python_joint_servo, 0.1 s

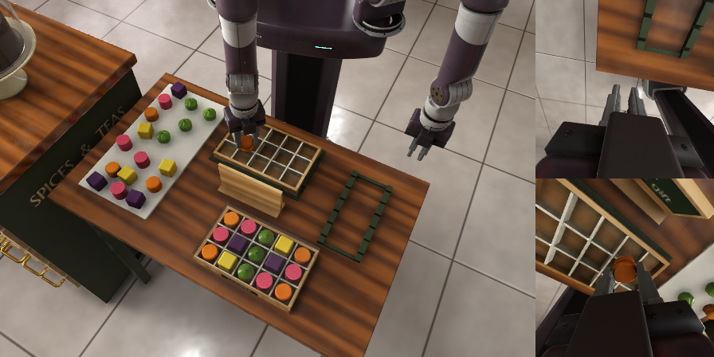R joints -21 53 0 130 7 -4 -19, 334 -86 83, 0 -1 -100, 54 -84 1, 38. L joints 36 17 50 104 1 8 -51, 291 354 113, 1 0 -100, -26 -97 0, 16. Torso joints 775. Base. Camera 952 122 939, -51 -12 -85, -24 97 0
right.servo_j([-0.362, 0.931, 0.001, 2.276, 0.118, -0.064, -0.327])
right.gripper.move(0.038)
left.servo_j([0.622, 0.298, 0.875, 1.820, 0.014, 0.141, -0.895])
left.gripper.move(0.016)
torso.move(0.775)
base.move(0.000, 0.000, 0.000)

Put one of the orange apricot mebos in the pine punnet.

right.servo_j([-0.539, 0.931, 0.012, 2.217, 0.084, -0.016, -0.104])
right.gripper.move(0.035)
left.servo_j([0.623, 0.299, 0.875, 1.818, 0.019, 0.142, -0.902])
